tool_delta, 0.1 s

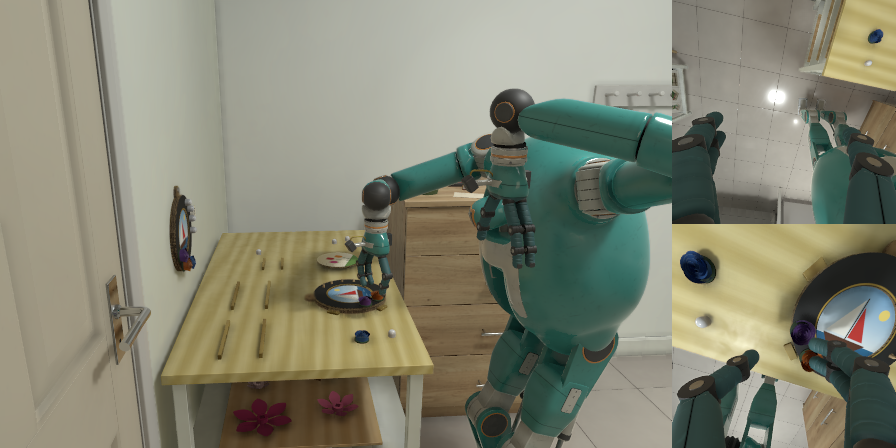R 100 539 1276, 0 100 0, -48 0 88, 55, tips 0 -36 146, 12 35 146, -12 36 147. L 294 305 901, 1 100 0, -22 0 98, 126, tips 0 75 145, 12 -74 147, -12 -74 147. Base. Camera 619, 0 28 96, 100 0 0

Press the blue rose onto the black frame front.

R540456506500500500501t500499500i500500500m500499500 L500500501500500500500 B500500500
